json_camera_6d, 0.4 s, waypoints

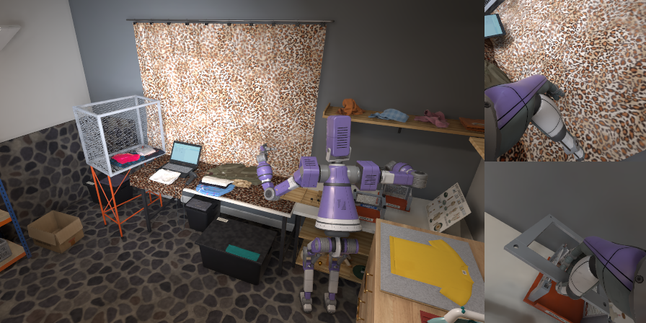R 1132 164 2293, 1 89 46, 47 -41 78, 20, tips 16 29 124, 24 64 126, 7 65 125, -10 43 55. L 235 -122 2374, 77 -25 58, 63 34 -70, 96, tips 15 12 123, 21 -106 124, 4 -106 125, -13 -107 122. Base. Camera 1340, 1 -90 -43
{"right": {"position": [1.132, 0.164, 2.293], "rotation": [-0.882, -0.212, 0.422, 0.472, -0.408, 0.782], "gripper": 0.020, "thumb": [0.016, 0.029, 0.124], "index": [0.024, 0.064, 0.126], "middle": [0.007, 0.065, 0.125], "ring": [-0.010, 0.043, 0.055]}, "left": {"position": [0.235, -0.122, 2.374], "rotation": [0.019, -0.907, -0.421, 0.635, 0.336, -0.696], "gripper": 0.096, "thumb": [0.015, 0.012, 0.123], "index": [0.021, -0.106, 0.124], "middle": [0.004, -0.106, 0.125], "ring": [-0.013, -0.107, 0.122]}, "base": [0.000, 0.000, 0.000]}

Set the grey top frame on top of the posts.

{"right": {"position": [1.216, 0.201, 2.267], "rotation": [-0.878, -0.212, 0.430, 0.479, -0.421, 0.771], "gripper": 0.005, "thumb": [0.019, 0.054, 0.115], "index": [0.021, 0.048, 0.121], "middle": [0.006, 0.053, 0.120], "ring": [-0.010, 0.042, 0.056]}, "left": {"position": [0.235, -0.122, 2.374], "rotation": [0.021, -0.908, -0.419, 0.635, 0.336, -0.696], "gripper": 0.096, "thumb": [0.015, 0.012, 0.123], "index": [0.021, -0.106, 0.124], "middle": [0.004, -0.106, 0.125], "ring": [-0.013, -0.107, 0.122]}, "base": [0.000, 0.000, 0.000]}
